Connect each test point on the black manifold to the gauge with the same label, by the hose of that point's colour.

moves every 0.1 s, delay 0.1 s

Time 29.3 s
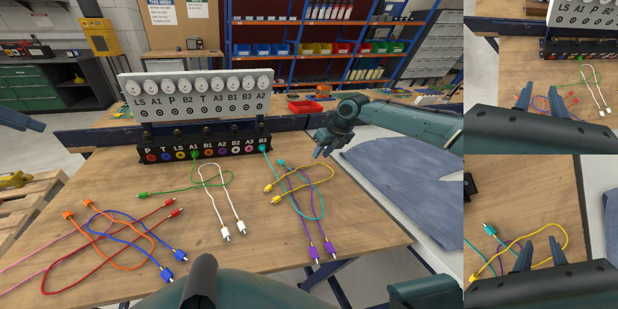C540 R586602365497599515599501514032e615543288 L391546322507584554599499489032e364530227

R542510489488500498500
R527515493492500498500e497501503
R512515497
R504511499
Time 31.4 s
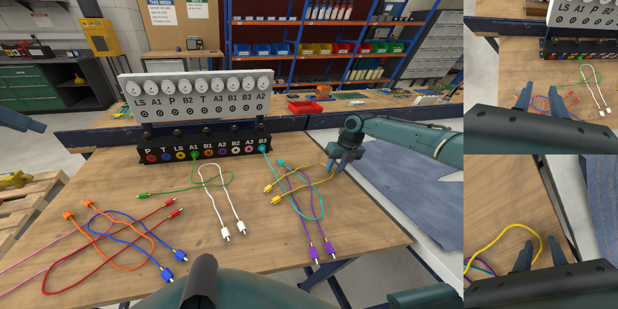C540 R600618361500600500600500493032e614548289 L391546322507584554599499489032e364530227

hold
hold
hold
hold
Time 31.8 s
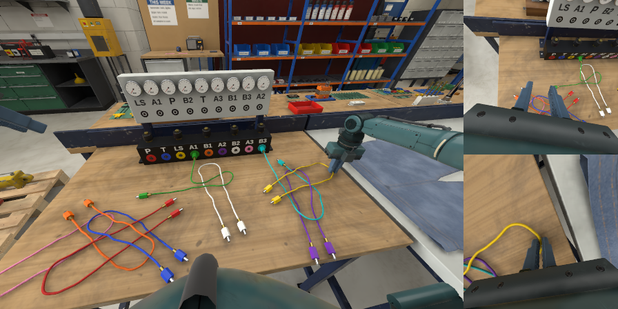C540 R600618361499600500600501493005e614548289 L391546322507584554599499489032e364530227

hold
hold
R503498500
R505495500
R507490500
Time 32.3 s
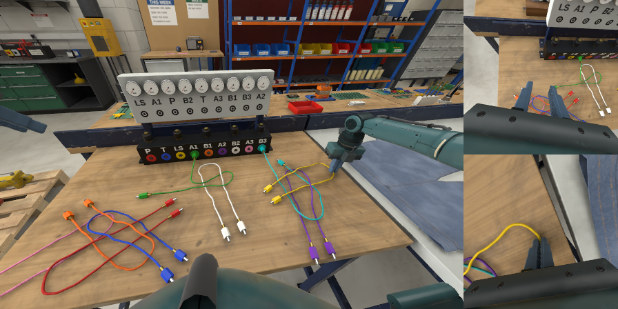C540 R600618361500600500600500493004e614548289 L391546322507584554599499489032e364530227

R510486500
R517481501502500500500
R523478501503500500500
R528475502505500501500
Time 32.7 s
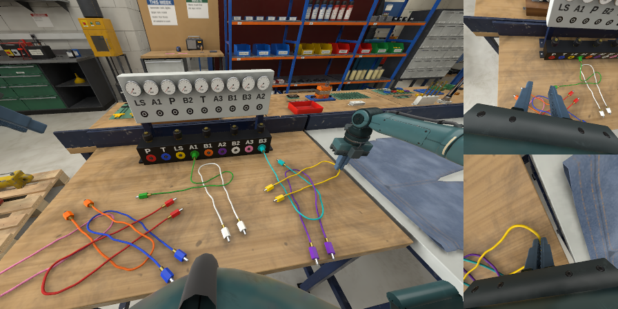C540 R606611361500600502600500493004e616546286 L391546322507584554599499489032e364530227

R533472502507500501500
R534469501508500501500
R532466500509500500500
R528461500510499499500
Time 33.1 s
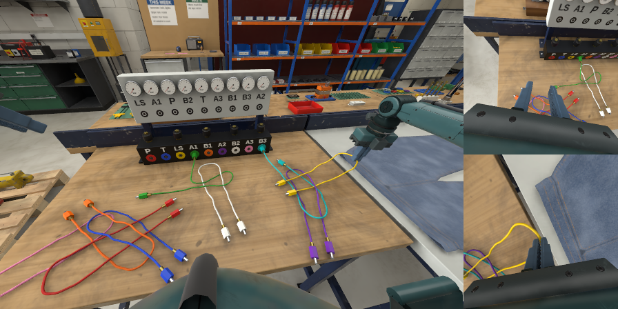C540 R619599362498599511600503493004e621543279 L391546322507584554599499489032e364530227

R525456499510499498500
R522453497510500497500
R518451497510499497500
R509452496510497498500
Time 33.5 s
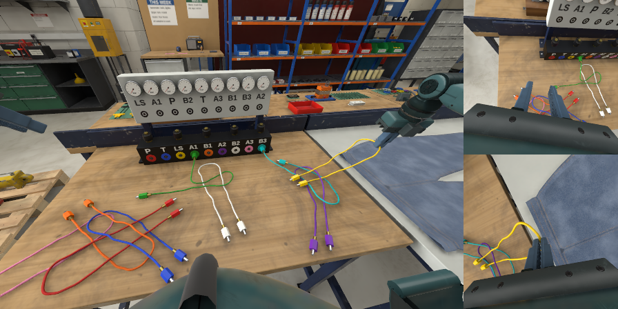C540 R629583361501597524600501494004e623541274 L391546322507584554599499489032e364530227

R498454494508495499500e504493488
R484457492505493499500e502490493
R473457491503490499500
R467460490501488500500
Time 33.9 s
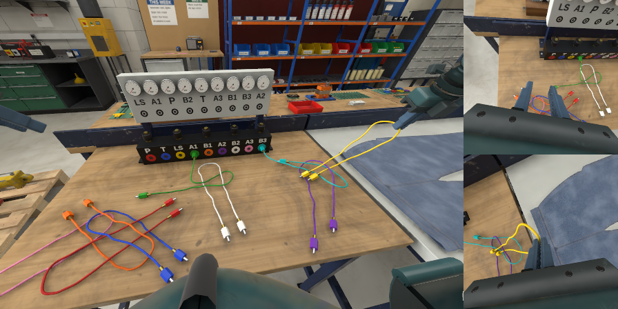C540 R627560358501593536600498502004e625537269 L391546322507584554599499489032e364530227

R466462490501489500500
R469466491500491500500
R474470492500494500500
R479476494500496501500
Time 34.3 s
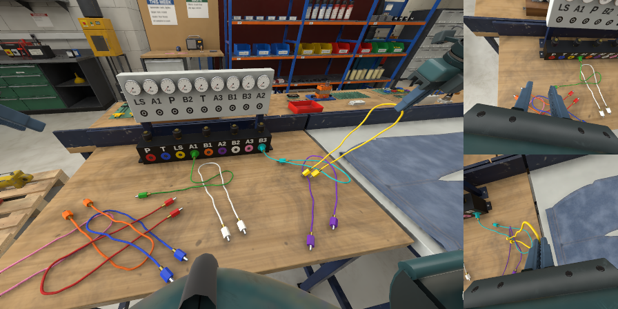C540 R615546354496593537599498516004e625534270 L391546322507584554599499489032e364530227

R483481495
R488486496
R493491498
R497496499
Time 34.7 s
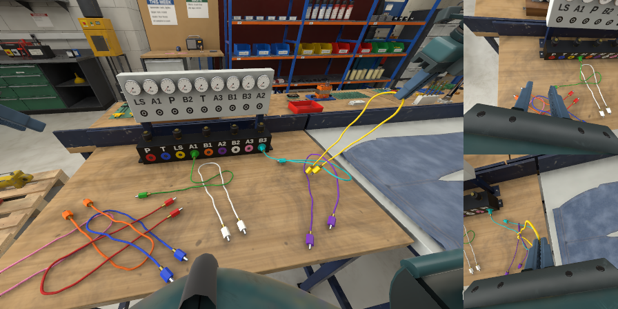C540 R607538352494593537598498519003e623531272 L391546322507584554599499489032e364530227

hold
hold
hold
hold
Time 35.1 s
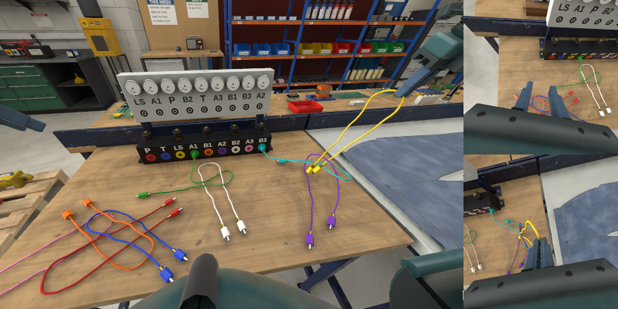C540 R607537352494593537598498519003e623531272 L391546322507584554599499489032e364530227

hold
hold
hold
hold
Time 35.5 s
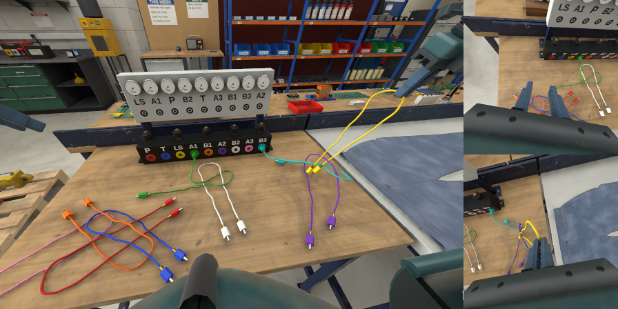C540 R607537352494593537598498519003e623531272 L391546322507584554599499489032e364530227

hold
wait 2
R497494500
R494488499501499502500
R487480498502497503500
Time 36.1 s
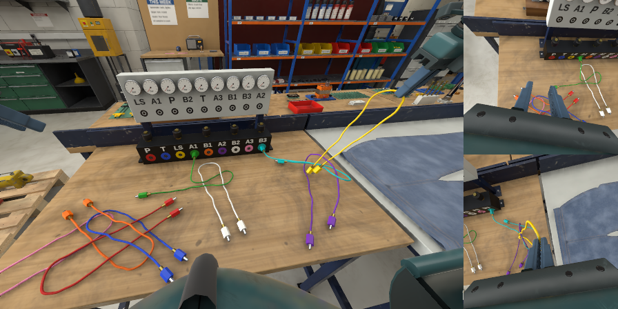C540 R607537352494593537598499519003e623531273 L391546322507584554599499489032e364530227

R481475497502495504500
R471475494502491505500
R463479489501487505500
R455486484501483504500e498494501
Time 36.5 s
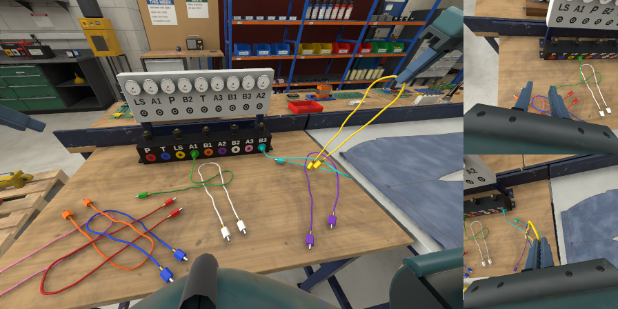C540 R599527350486591538596503526003e621528275 L391546322507584554599499489032e364530227

R449491481501480504500
R446494479501479504500
R445496478501478503500
R448497475501478502500
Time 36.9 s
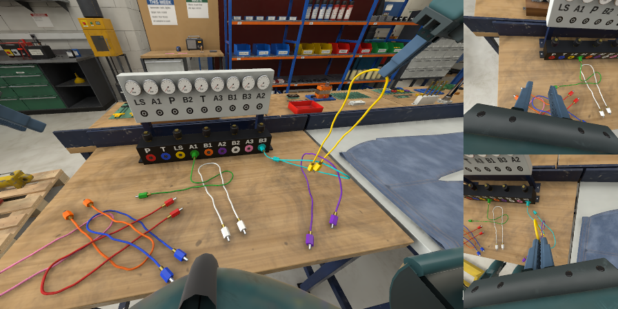C540 R579523343472590534586507551003e620526276 L391546322507584554599499489032e364530227

R450498472500478502500e497496503
R453500468499478501500
R456501465498478500500
R458502464497479500500
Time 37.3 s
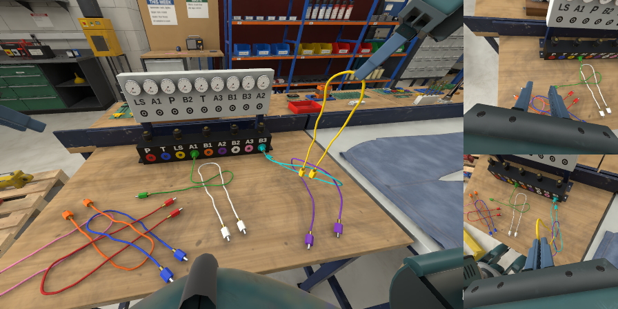C540 R558523331461589524566508575003e618524278 L391546322507584554599499489032e364530227

R458503463497479500500
R460504465498480499500
R463506467498481499500e490492510
R468511471497484500500e492495508
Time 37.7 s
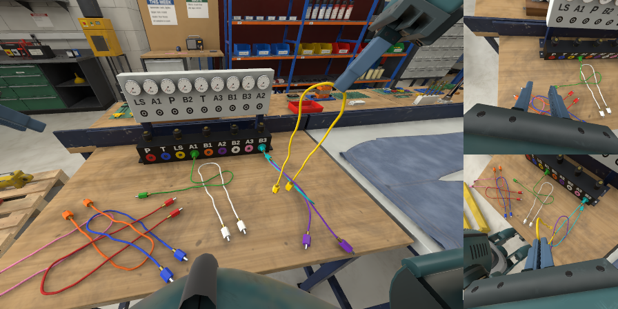C540 R541524316458590509541510591003e615522282 L391546322507584554599499489032e364530227

R474516475497487500500e495500507
R479519483498490500500e495501507
R482521492499493499500
R485522506501496498500
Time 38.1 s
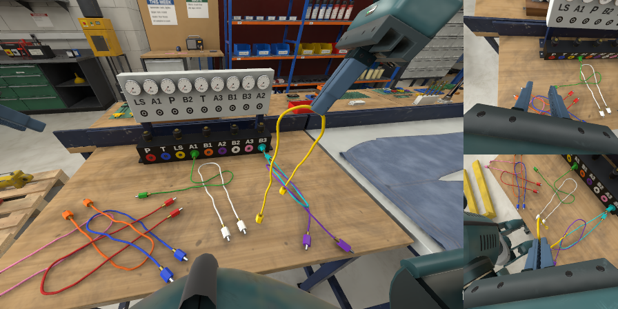C540 R529530305458591497522513597003e612521286 L391546322507584554599499489032e364530227

R487523518503499498500
R489524528504501497500
R490525534505501497500
R492525538505501496500
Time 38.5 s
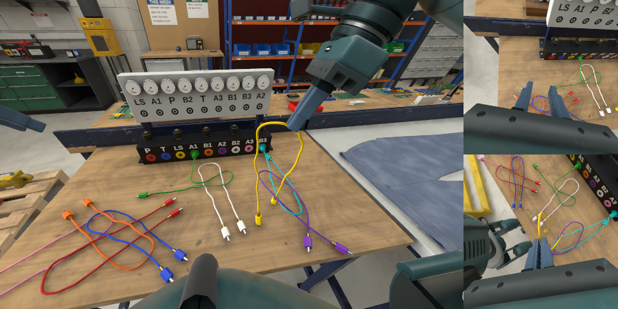C540 R523540311461592499520510598003e609523290 L391546322507584554599499489032e364530227

R492526542505502495500e485502515
R492528545505502494500e483501516
R492529545505502494500
R493532544506502494500
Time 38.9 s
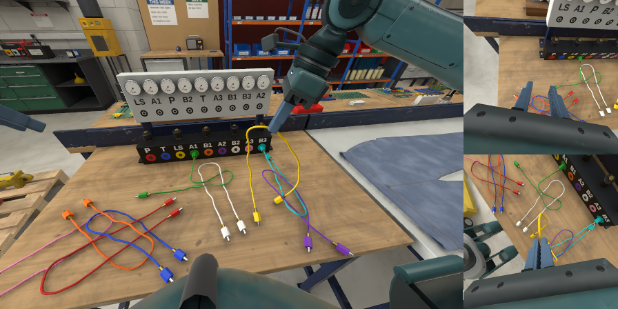C540 R520551328467594505522502598003e603524297 L391546322507584554599499489032e364530227

R494535543507502494500
R494538541507501495500
R495541538507501495500
R495543535507502495500e486511511
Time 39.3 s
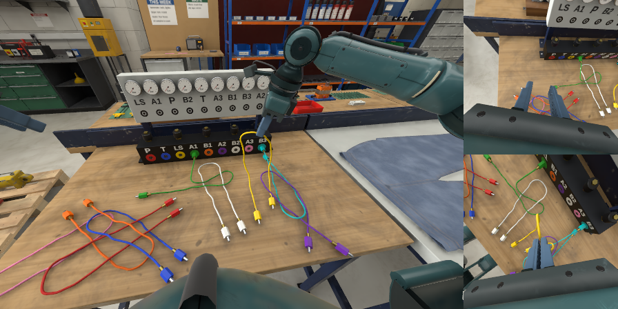C540 R517565346475596514523492597003e595528304 L391546322507584554599499489032e364530227

R496545533508502495500e485511511
R497546529508501495500e488513509
R498548525508501495500
R498546521507501495500
